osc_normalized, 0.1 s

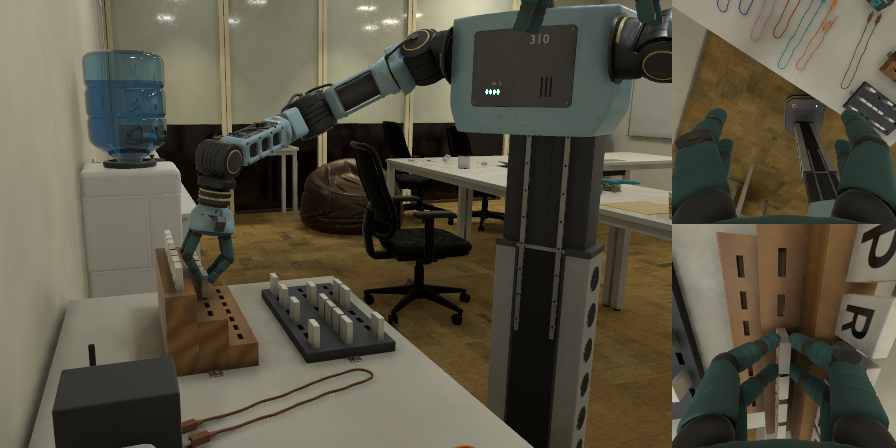R 536 -425 143, 14 -8 -99, 86 -48 16, 6, tips 19 -10 130, 19 12 130, -19 11 131, -19 -12 130. L 503 232 562, 0 0 -100, 0 -100 0, 112, tips 19 66 131, 19 -66 131, -19 -66 131, -19 66 131. Base. Camera 1219 461 468, -76 -62 -20, -64 77 1

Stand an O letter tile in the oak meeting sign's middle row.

[0.000, 0.000, 0.000, 0.000, 0.000, 0.000, 1.00, 0.000, 0.000, 0.000, 0.000, 0.000, 0.000, 0.000, 0.000, 0.000, 0.000, 0.000, 0.000, 0.000, 0.000, 0.000, 0.000, 0.000, 0.000, -1.00, 0.000, 0.000, 0.000, 0.000, 0.000, 0.000, 0.000, 0.000, 0.000, 0.000, 0.000, 0.000, 0.000, 0.000, 0.000]
